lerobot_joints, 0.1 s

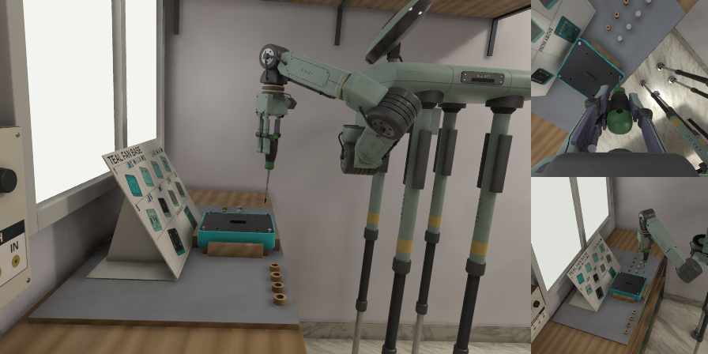R joints -88 111 55 117 54 108 -171, 538 127 1039, 1 0 -100, -77 -64 -1, 31. Torso joints 586. Base. Camera 600 1152 1144, -6 -98 -19, -100 5 6
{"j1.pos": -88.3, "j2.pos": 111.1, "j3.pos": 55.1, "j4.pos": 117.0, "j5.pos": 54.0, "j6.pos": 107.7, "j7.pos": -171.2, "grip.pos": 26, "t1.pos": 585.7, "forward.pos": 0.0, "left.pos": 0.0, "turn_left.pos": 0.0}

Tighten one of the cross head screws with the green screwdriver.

{"j1.pos": -89.5, "j2.pos": 111.0, "j3.pos": 55.3, "j4.pos": 117.6, "j5.pos": 53.7, "j6.pos": 107.5, "j7.pos": -172.6, "grip.pos": 19, "t1.pos": 585.5, "forward.pos": 0.0, "left.pos": -0.1, "turn_left.pos": 0.0}
